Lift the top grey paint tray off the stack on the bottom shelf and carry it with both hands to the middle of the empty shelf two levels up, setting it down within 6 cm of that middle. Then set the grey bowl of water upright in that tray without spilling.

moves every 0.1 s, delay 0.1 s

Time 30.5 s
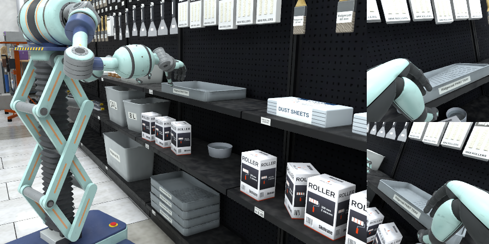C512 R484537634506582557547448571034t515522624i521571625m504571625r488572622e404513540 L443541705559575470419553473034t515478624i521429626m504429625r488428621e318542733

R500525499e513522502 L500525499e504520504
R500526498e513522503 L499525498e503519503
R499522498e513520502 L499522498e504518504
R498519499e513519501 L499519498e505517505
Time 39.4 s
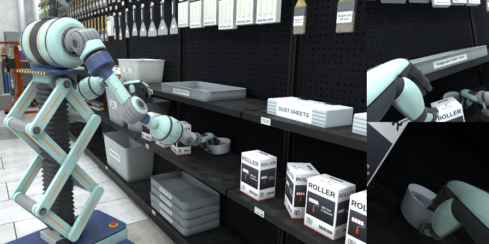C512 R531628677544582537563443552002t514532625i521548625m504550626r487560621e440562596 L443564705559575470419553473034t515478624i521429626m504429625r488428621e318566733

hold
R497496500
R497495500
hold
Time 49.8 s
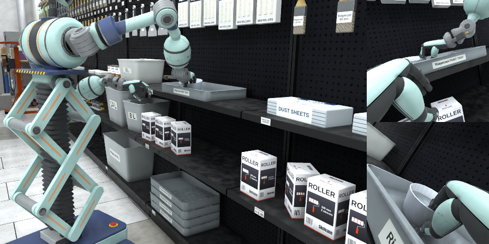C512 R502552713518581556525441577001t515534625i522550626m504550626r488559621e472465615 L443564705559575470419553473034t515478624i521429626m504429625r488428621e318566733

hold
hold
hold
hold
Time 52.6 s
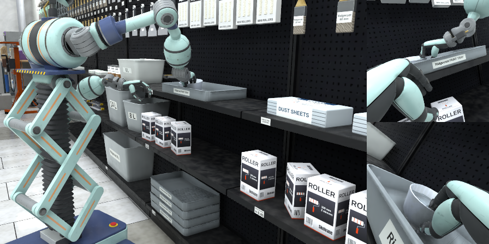C512 R502552713518582555526443578002t515534625i522550626m504551626r488559621e472465615 L443564705559575470419553473034t515478624i521429626m504429625r488428621e318566733

hold
hold
hold
hold
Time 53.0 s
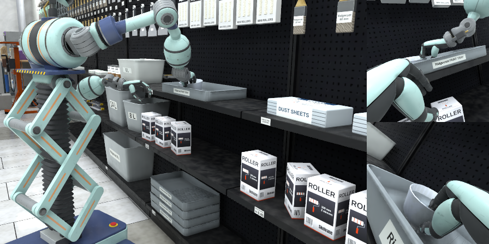C512 R502552713518582555526443578002t515534625i522550626m504551626r488559621e472465615 L443564705559575470419553473034t515478624i521429626m504429625r488428621e318566733

hold
hold
hold
hold
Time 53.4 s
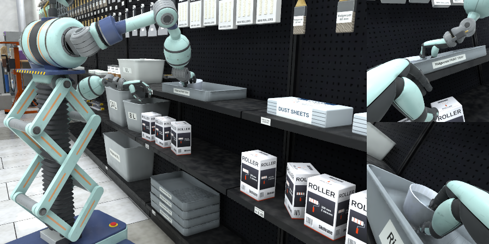C512 R502552713518582555526443578002t515534625i522550626m504551626r488559621e472464615 L443564705559575470419553473034t515478624i521429626m504429625r488428621e318566733

hold
hold
hold
hold
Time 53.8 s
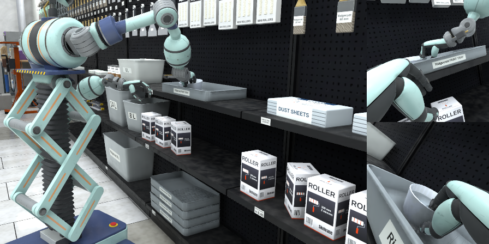C512 R502552713518582555526443578002t515534625i522550626m504551626r488559621e472464615 L443564705559575470419553473034t515478624i521429626m504429625r488428621e318566733

hold
R498499499500500500500
Rt501508497i499497498m500500498r500502500
Rt500498499i500510501m500513501r500508501
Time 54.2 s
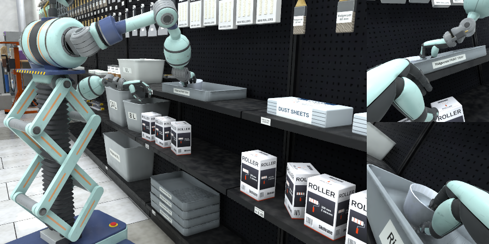C512 R502552713518582554526443578002t515534625i522550626m504551626r488559621e472464615 L443564705559575470419553473034t515478624i521429626m504429625r488428621e318566733

Rt500490499i501517500m500516500r500511501
Rt499488500i501519500m500516500r500509500
Ri499513499m500510499
Rt500492500r500502500
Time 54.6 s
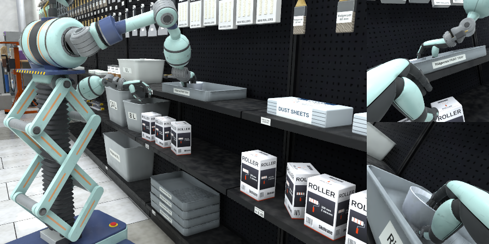C512 R502552713518582555526442578026t515527624i522568626m504568626r487570622e472464615 L443564705559575470419553473034t515478624i521429626m504429625r488428621e318566733

Rt500492501
R499500498
R499498498t500492501
R498496497
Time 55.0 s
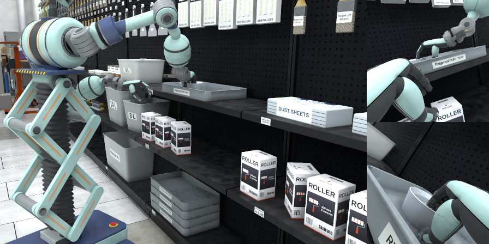C512 R502551713518582555526442578032t515524624i521571625m504571626r487571622e472464615 L443564705559575470419553473034t515478624i521429626m504429625r488428621e318566733

R498491497t500493501
R499485497t500496501
R499481497t500502500
R498481497t500505500
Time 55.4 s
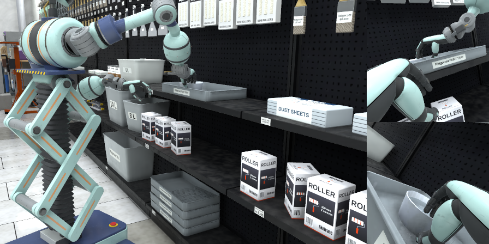C512 R502547712518582555526443578039t515517625i521571625m504571626r487571622e471462613 L443564705559575470419553473034t515478624i521429626m504429625r488428621e318566733

R498480497
R498480497
R498481495
R496482491
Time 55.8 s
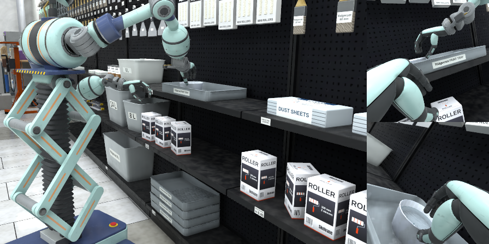C512 R502539711518582555526443578034t515522625i521571625m504571626r487571622e469457609 L443564705559575470419553473034t515478624i521429626m504429625r488428621e318566733

R493483483
R491485474500499499500
R489486467
R488487462
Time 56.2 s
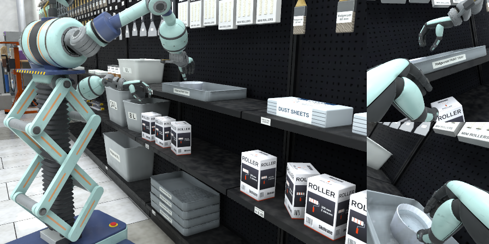C512 R499533703518582555525442578034t515522625i521571625m504571626r487571622e466454600 L443564705559575470419553473034t515478624i521429626m504429625r488428621e318566733

R487488460e490498470
R487488460e488498471
R487488462e487500471
R488490465e487501474
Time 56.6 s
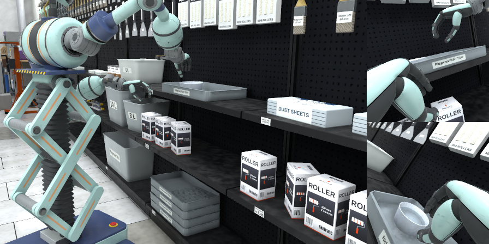C512 R494528687518581555525442578034t515522625i521571625m504571626r487571622e459451582 L443564705559575470419553473034t515478624i521429626m504429625r488428621e318566733

R491493472e491502483
R494495481e497504492
R497497490e503504500
Re507505505
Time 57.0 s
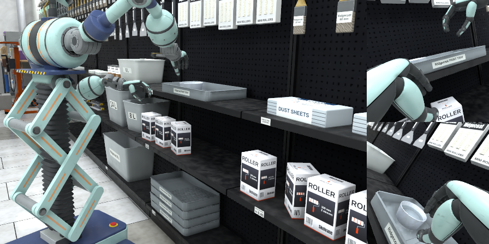C512 R490525677517582555525442578034t515522625i521571625m504571626r487571622e451450571 L443564705559575470419553473034t515478624i521429626m504429625r488428621e318566733

hold
hold
hold
hold
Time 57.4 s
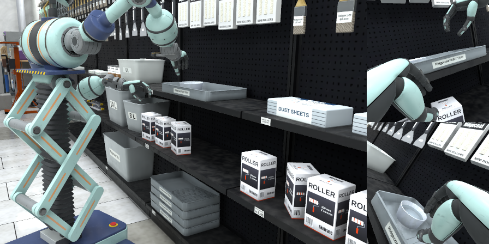C512 R491525677517582555525443578034t515522625i521571625m504571626r487571622e451450570 L443564705559575470419553473034t515478624i521429626m504429625r488428621e318566733

hold
R499499497
hold
hold
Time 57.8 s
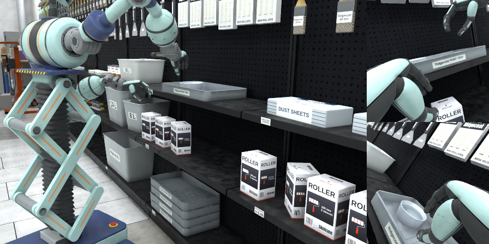C512 R491525677517582555525443578034t515522625i521571625m504571626r487571622e451450570 L443564705559575470419553473034t515478624i521429626m504429625r488428621e318566733

hold
hold
hold
hold
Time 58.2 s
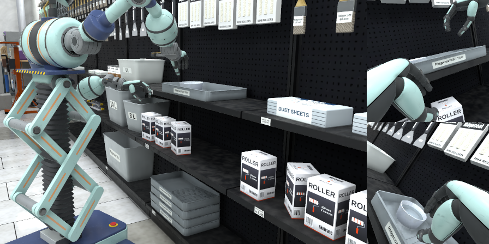C512 R491525677517582555525443578034t515522625i521571625m504571626r487571622e451450570 L443564705559575470419553473034t515478624i521429626m504429625r488428621e318566733

hold
hold
hold
hold
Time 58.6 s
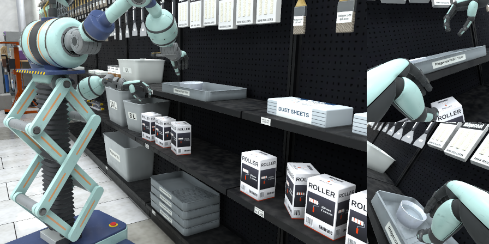C512 R491525677517582555525443578034t515522625i521571625m504571626r487571622e451450570 L443564705559575470419553473034t515478624i521429626m504429625r488428621e318566733

hold
hold
hold
hold
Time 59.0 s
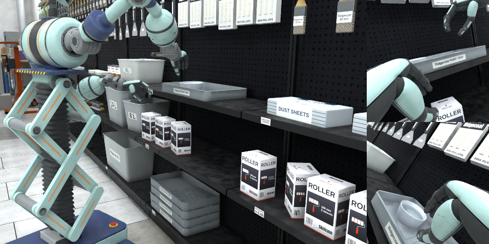C512 R491525677517582555525443578034t515522625i521571625m504571626r487571622e451450570 L443564705559575470419553473034t515478624i521429626m504429625r488428621e318566733

hold
hold
hold
hold
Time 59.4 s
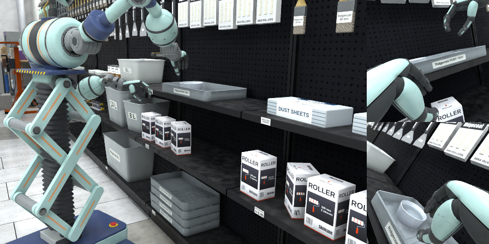C512 R491525677517582555525443578034t515522625i521571625m504571626r487571622e451450570 L443564705559575470419553473034t515478624i521429626m504429625r488428621e318566733

done
